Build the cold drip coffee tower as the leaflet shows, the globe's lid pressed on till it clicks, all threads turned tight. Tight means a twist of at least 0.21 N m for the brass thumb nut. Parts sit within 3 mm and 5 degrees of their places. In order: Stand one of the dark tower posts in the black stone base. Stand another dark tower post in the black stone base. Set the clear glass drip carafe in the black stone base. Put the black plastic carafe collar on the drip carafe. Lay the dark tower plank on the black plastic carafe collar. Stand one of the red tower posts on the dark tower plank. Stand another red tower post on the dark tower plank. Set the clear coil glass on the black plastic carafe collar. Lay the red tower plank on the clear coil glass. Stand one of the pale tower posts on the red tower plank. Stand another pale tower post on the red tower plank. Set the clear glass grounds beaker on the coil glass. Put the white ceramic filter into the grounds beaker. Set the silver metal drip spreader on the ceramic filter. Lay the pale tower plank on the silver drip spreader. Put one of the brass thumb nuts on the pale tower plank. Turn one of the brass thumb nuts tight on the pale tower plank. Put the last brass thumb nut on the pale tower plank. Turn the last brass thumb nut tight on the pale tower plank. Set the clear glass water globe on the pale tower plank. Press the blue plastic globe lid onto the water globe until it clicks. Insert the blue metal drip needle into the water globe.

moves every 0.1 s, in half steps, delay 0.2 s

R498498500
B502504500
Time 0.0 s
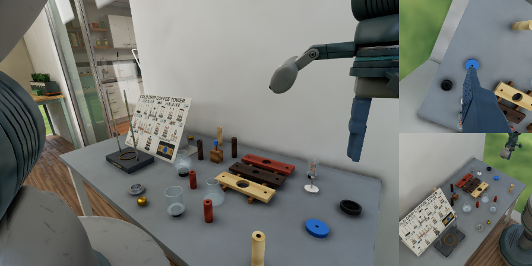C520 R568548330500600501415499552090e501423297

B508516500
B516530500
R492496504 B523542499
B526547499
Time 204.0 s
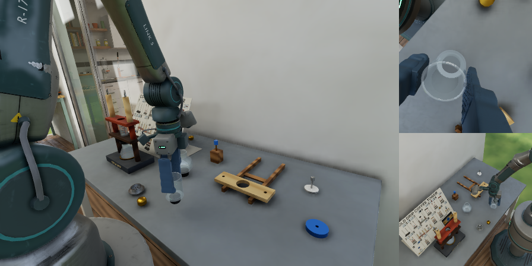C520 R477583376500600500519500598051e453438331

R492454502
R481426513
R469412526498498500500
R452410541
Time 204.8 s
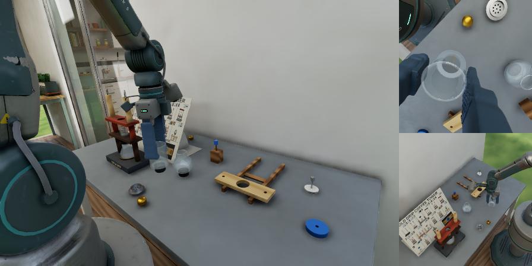C520 R465560386501600500517500599051e444434317

R419444568502494502500
R417446568502494502500
R417446566
R417448566500496502500
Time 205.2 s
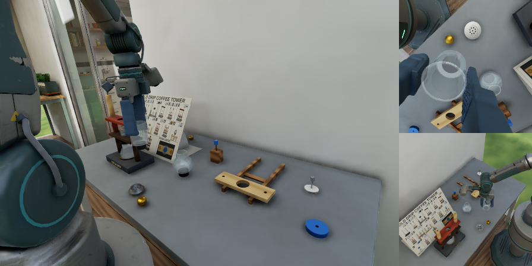C520 R449547399501600500514500599051e440434317

R419448568500494502500
R420448570
R422446572502496502500
R426444574502496502500
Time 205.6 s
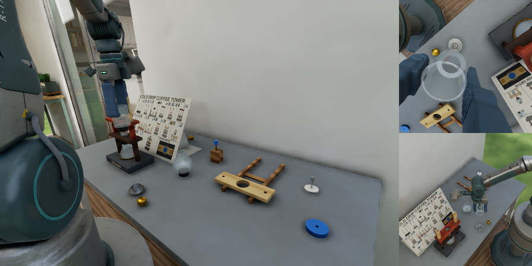C520 R432537413501600499510501599051e437435325

R434444578502494502500
R442446585
R453446591502496502500
R467448594502496500500
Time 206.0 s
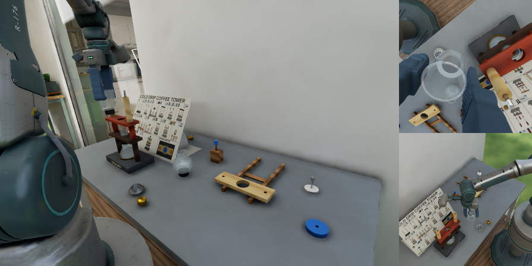C520 R417526429500600500507500600051e433439336

R479454593502496500500
R491472591
R499496586500498502500
R502532572502496500500
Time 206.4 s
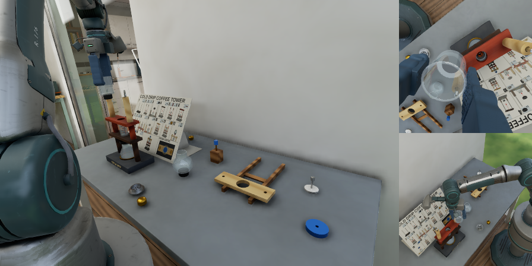C520 R410516449500600500504500600051e428447353

R501562556502496500500
R500582532
R501588518
R502574506
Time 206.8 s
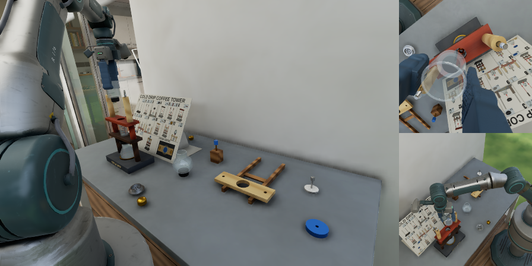C520 R410525463500600500502500600051e426459368

R502552500
R502524496
hold
hold
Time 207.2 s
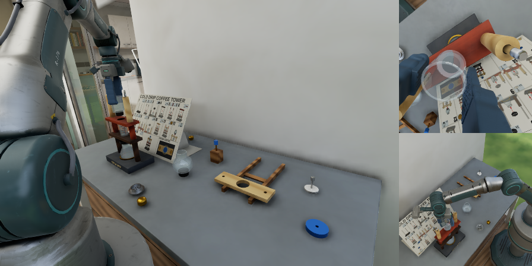C520 R410539465500600500502500600051e426462371

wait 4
R502496496
hold
hold
hold
R502500496
R502504498
R502506498
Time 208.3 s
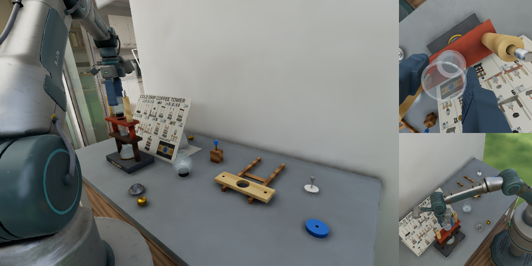C520 R410539465500600500502500600051e426462371

R502508498
R502508496
R500508496
R500506496
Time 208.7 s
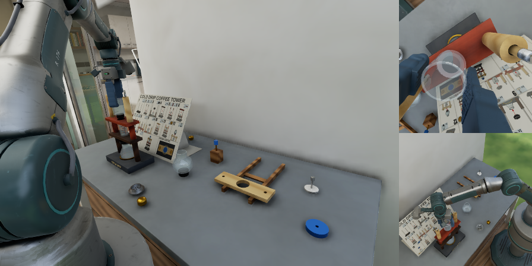C520 R410541465500600500502500600051e426462372

R500506498
R502508498
R502508496
R500508496
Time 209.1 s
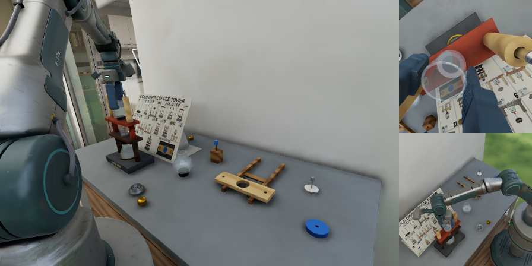C520 R410543465500600500502500600051e426462372

R500506496
R500508498
R502508498
R502506496
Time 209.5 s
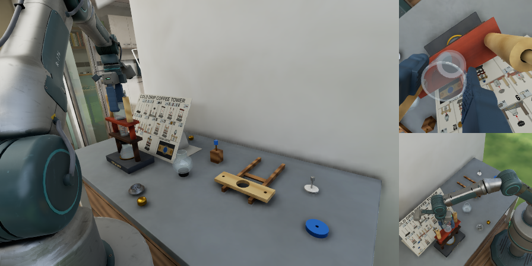C520 R410546465500600500502500600051e426462372

R500496496
hold
R500496498
hold
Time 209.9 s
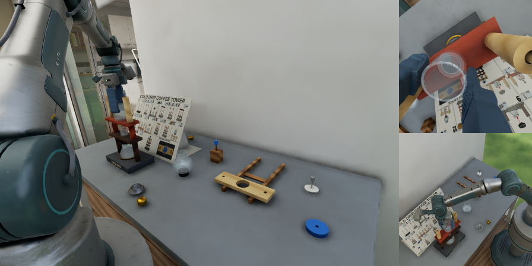C520 R410547465500600500502500600051e426463372

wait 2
R502496496500500500510
hold
R502496498500500500504
hold
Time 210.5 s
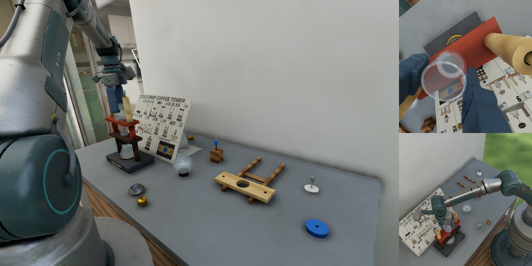C520 R410547465500600500502500600051e426463372

R500498498
hold
R500498498500500500509
hold
hold
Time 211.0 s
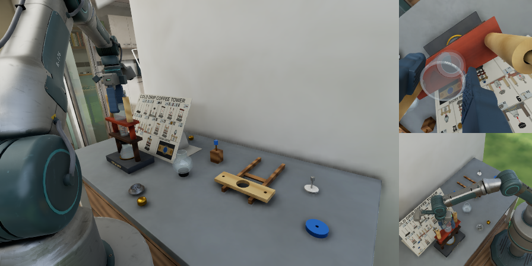C520 R410547465500600500502500600055e426463372

hold
hold
hold
R500478500
R500454502
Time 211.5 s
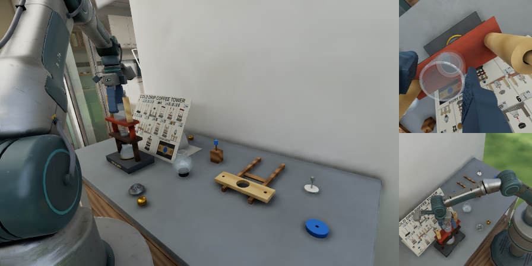C520 R410547465500600500502500600064e426463373

R502424502
R502404500
R508392496
R516394491500500500497
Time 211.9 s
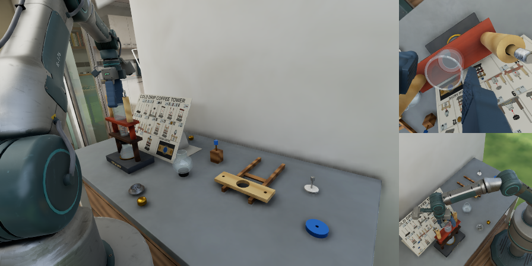C520 R410539466500600500502500600064e426463372

R539416480
R563446471500500500496
R586480459
R598504453
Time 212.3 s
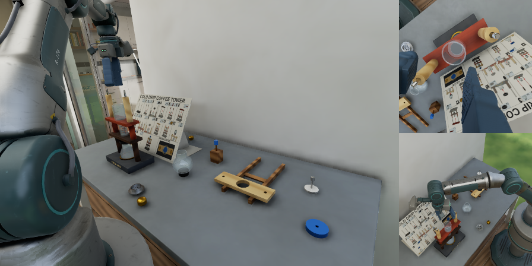C520 R414519464500600500502500600062e428460370

R600524451
R598536453500500500495
R596542453
R598542453
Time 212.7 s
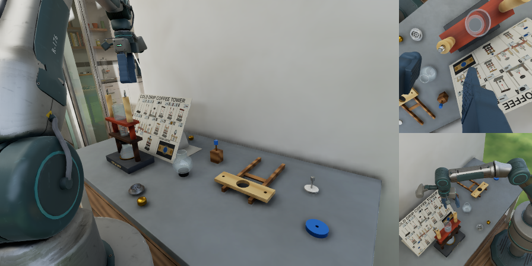C520 R433518456499600500502500600060e436452360

R598540453
R596542455500500498496
R596542455
R596542455
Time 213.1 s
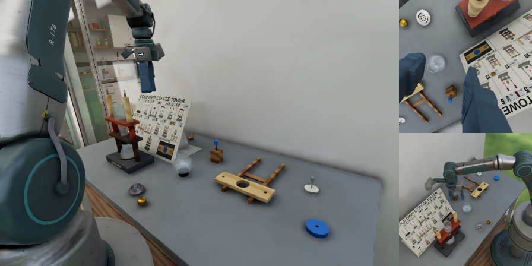C520 R453528447499600501502500600055e444447353

R598542453
R598542453498500500496
R596542455
R596542455
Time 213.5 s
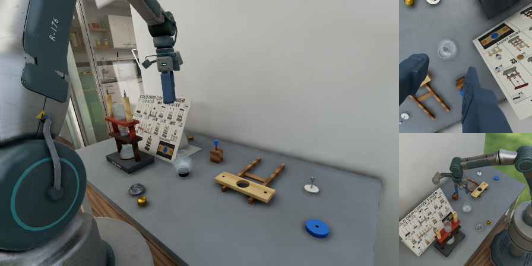C520 R473537438499600501502499600051e451445349

R596542455
R596542453500500498496
R596542455
R594542455
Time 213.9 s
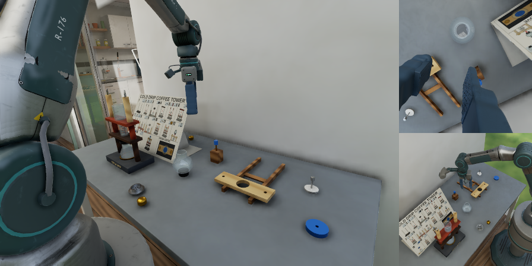C520 R493546430499600500502500600047e459446348

R596542457
R596542455500500498496
R596542457
R594542455
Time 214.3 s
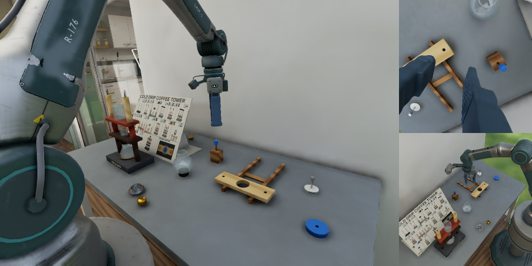C520 R513556421499600500502500600043e468449348

R594542457
R594542455500500500496
R594542457
R594542457
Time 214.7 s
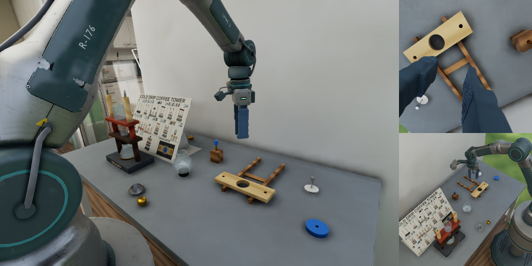C520 R533565412499600500502500600039e479454348

R594542457
R594542455500500498495
R594542457
R594542457
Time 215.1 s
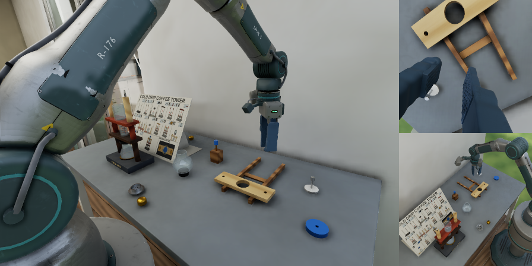C520 R553575403499600500502500600035e492461348

R590542459
R584538462
R565528471
R543518480500500498497
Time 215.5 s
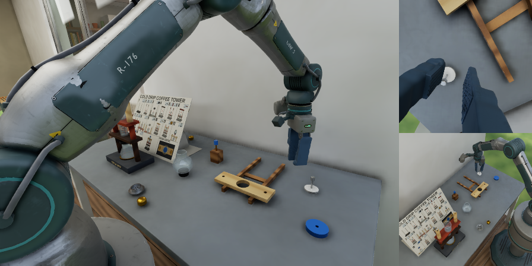C520 R573584394499600500502500600030e505472347

R519506489
hold
R498496500
hold
